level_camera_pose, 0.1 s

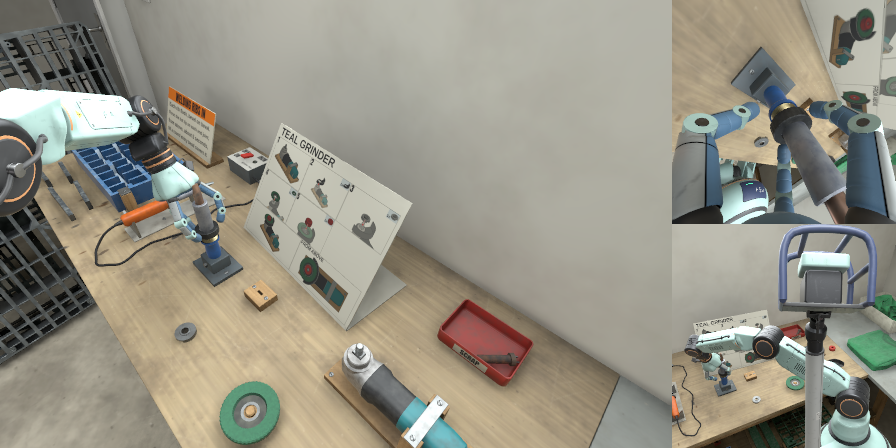R -291 537 602, 37 91 -19, 80 -42 -43, 65, tips 0 -40 146, 35 20 146, -35 20 147. Base. Camera 664, 1 66 75, 100 -1 0
R427634401537591481580458457065t500500500i500500500m500500500 B500500500

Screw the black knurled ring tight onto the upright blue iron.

R427634399541591495590458488064
